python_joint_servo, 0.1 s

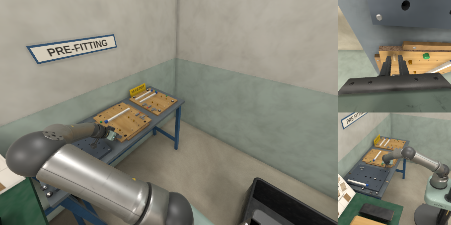R joints -31 52 -45 100 -1 32 82, 597 -136 17, 9 -57 -82, 99 17 0, 17. Torso joints 472. Base. Camera -14 84 675, 49 -60 -63, -78 -63 0
arm.servo_j([-0.540, 0.910, -0.792, 1.739, -0.011, 0.564, 1.423])
arm.gripper.move(0.017)
torso.move(0.472)
base.move(0.000, 0.000, 0.000)

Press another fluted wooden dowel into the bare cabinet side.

arm.servo_j([-0.534, 0.918, -0.788, 1.737, -0.009, 0.556, 1.423])
